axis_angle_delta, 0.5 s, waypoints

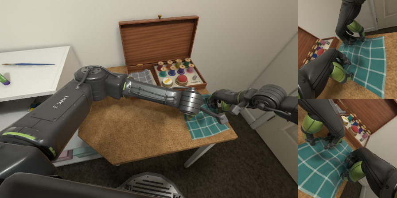R 474 -236 15, 2 1 -100, 82 57 2, 32, tips 15 15 124, 21 66 126, 4 57 125, -12 58 122, -28 59 109. L 428 -134 15, 1 -1 -100, -90 44 -1, 32, tips 15 -18 124, 21 -60 126, 4 -71 125, -12 -57 122, -27 -62 110. Base. Head 9 52. Camera 95 10 514, 61 9 -78, 15 -99 0

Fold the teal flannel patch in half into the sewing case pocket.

right position: -0.2 -0.2 -0.7; rotation: -0.49 0.87 -0.08 0.5; gripper: 1.0; thumb: 0.1 2.1 -0.3; index: 0.0 -0.9 -0.3; middle: 0.1 -0.6 -0.2; ring: 0.0 -0.2 0.0; little: 0.0 -0.2 0.0
left position: -0.1 0.2 -0.6; rotation: 0.81 0.59 0.04 0.7; gripper: 0.0; thumb: 0.3 -3.6 -1.0; index: -0.2 2.0 -0.7; middle: 0.0 1.4 -0.3; ring: 0.0 0.2 0.0; little: 0.0 0.5 0.0
base: 0.0 0.0 0.0
